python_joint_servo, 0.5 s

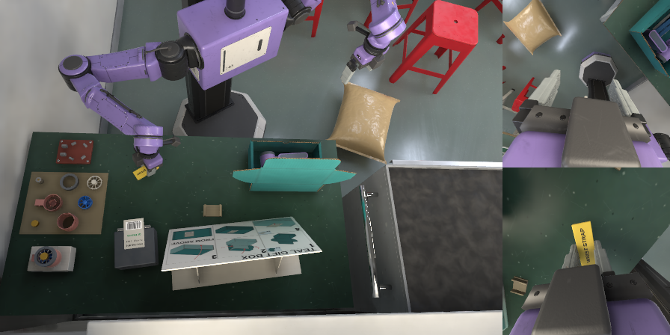R joints 95 116 94 135 -51 -126 149, 293 -476 59, 1 -19 -98, -100 -6 0, 30. L joints 170 36 34 101 1 -111 70, 424 232 281, 0 0 -100, 0 -100 0, 94. Torso joints 607. Base. Camera 761 -509 1214, -24 27 -93, 54 84 11
right.servo_j([1.664, 2.022, 1.643, 2.360, -0.895, -2.200, 2.602])
right.gripper.move(0.030)
left.servo_j([2.962, 0.635, 0.596, 1.765, 0.009, -1.943, 1.223])
left.gripper.move(0.094)
torso.move(0.607)
base.move(0.000, 0.000, 0.000)

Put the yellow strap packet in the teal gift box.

right.servo_j([1.656, 1.566, 1.750, 2.362, -0.721, -2.294, 2.733])
right.gripper.move(0.000)
